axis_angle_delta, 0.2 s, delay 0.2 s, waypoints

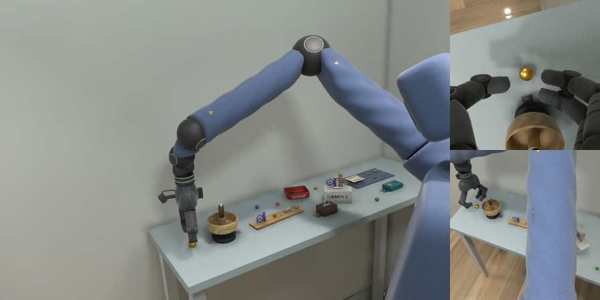R 751 119 894, 0 0 -100, 81 -59 0, 40, tips 0 -32 159, 15 31 160, -15 30 160. Camera -82 794 1505, 66 -68 -30, -73 -67 -8

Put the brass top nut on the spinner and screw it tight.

position: 0.0 0.1 -0.7; rotation: 0.83 -0.51 -0.25 0.3; gripper: 4.1; thumb: 0.0 -0.1 0.0; index: 0.0 0.0 0.0; middle: 0.0 0.1 -0.1
